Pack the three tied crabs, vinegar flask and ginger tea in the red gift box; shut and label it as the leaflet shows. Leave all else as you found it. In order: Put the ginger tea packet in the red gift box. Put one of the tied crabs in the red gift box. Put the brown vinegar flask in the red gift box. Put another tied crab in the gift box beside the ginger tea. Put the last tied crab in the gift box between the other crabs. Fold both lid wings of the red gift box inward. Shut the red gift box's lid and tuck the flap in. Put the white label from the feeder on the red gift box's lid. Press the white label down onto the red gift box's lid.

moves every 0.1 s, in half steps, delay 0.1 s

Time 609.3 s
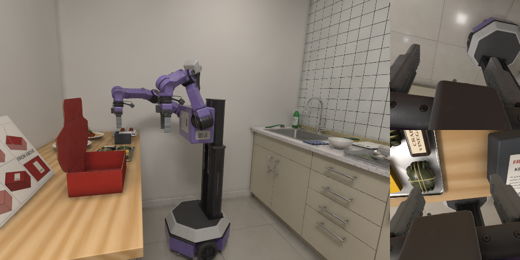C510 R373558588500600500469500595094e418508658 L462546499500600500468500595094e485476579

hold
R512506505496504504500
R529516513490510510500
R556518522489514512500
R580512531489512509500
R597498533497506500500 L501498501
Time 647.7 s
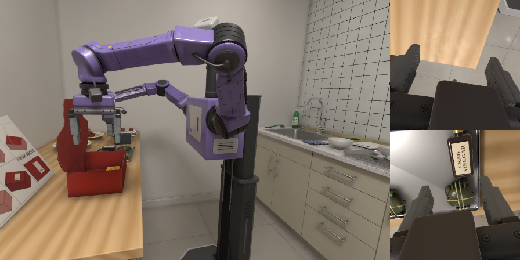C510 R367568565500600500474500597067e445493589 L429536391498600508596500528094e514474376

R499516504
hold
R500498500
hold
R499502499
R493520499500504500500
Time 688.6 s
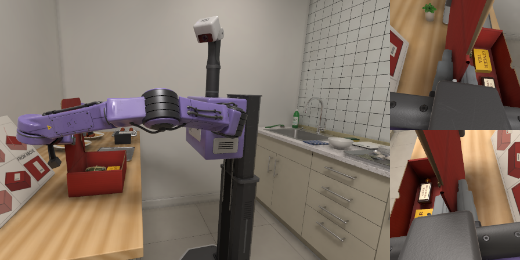C510 R375546467532537413406501466011e425519565 L384546434484537591598499517011e475510379

R514498549500500500540 L537498466500500500540
R504492561500498500540 L535496451500500500540
R487488578499500499540 L531492425496500499540
R478476589494500497514 L529488410489500498512
R475440565486504495500 L523472426470500494500
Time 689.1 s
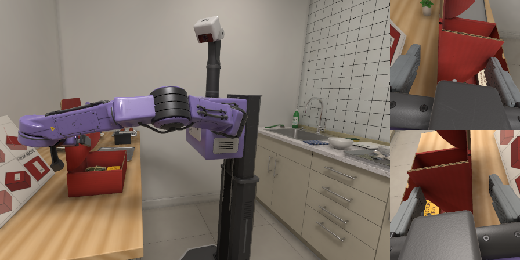C510 R377545478532537413406501466091e428519574 L391546425484538591598499518093e482509372

R478402526474506492500 L513458454453498489500e513440512
R481378494470508491500 L502446483439496487500
R482378481469510490500 L497446494434496485500
R485396478473508491500 L494446497434496485500
R491424483479506494500 L494446497434496485500
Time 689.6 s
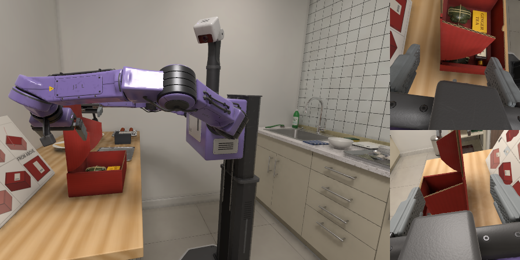C510 R372524485529519406404500471094e430517577 L394537414486569571598499520094e485495376

R495456490487504496500 L496444496434496485500
R497480497 L497444497434496485500
L497444497436496487500
L497444497440496488500
L497452497450498489500
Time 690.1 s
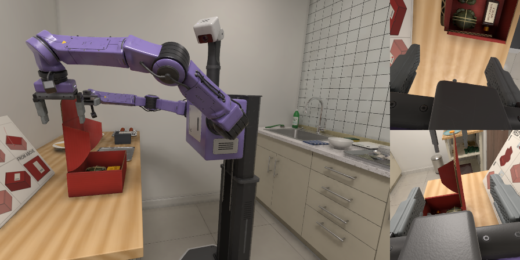C510 R370514483526509404404501474094e429516576 L393524413494596526597499525094e479480395

L497464497464498491500
L500480497480500495500
L500492497491500497500
L501498499
hold
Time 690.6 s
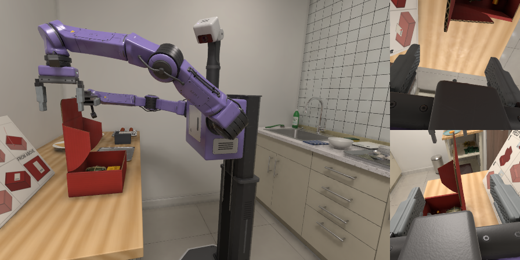C510 R370514483526509404403501474094e429516576 L392516413500600500597500526094e475478408

hold
R504502484500500500479
R506502467501500499460
R510504452501500499466
R510504449500500497478
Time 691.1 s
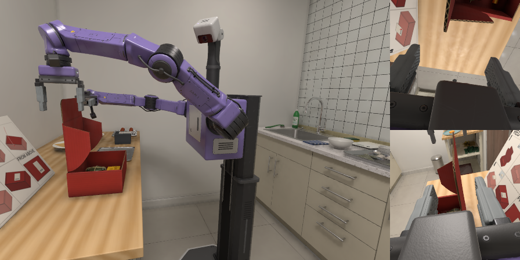C510 R371515480526509404403501474054e429516575 L393516413500600500597500526094e475478408

R510504452500500497500
R506504462
R505502477
R503500491500502500468
hold
